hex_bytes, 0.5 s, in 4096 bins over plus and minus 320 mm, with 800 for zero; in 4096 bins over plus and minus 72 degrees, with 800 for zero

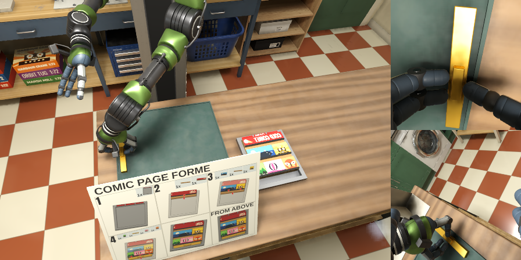R -365 577 518, -20 56 -81, -68 51 52, 126, tips 0 -75 146, 12 74 147, -12 74 147. L -231 769 418, 7 100 2, -97 7 -23, 14, tips 0 16 129, 12 -15 131, -12 -15 131. Base. Camera 794, 3 83 56, 100 -4 0

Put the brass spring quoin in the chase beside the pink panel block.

800800800800800800000800800800800800800800800800800800800800800800FCB8007E58068008327FD8008327FD800800800
